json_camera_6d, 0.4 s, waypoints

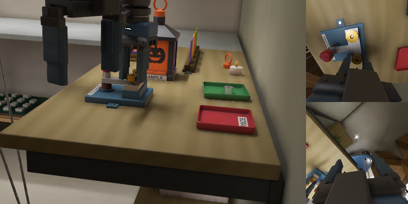R -93 -47 532, -5 95 31, -56 23 -80, 94. L -46 -61 878, -5 95 30, 86 20 -46, 37. Camera 280, 5 -95 -31
{"right": {"position": [-0.093, -0.047, 0.532], "rotation": [0.829, 0.209, -0.519, -0.557, 0.228, -0.799], "gripper": 0.094}, "left": {"position": [-0.046, -0.061, 0.878], "rotation": [0.500, -0.239, 0.832, 0.864, 0.196, -0.463], "gripper": 0.037}}

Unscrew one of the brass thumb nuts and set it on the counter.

{"right": {"position": [-0.093, -0.047, 0.532], "rotation": [0.829, 0.209, -0.519, -0.557, 0.228, -0.799], "gripper": 0.094}, "left": {"position": [-0.046, -0.060, 0.879], "rotation": [0.984, -0.005, 0.181, 0.173, 0.312, -0.934], "gripper": 0.037}}
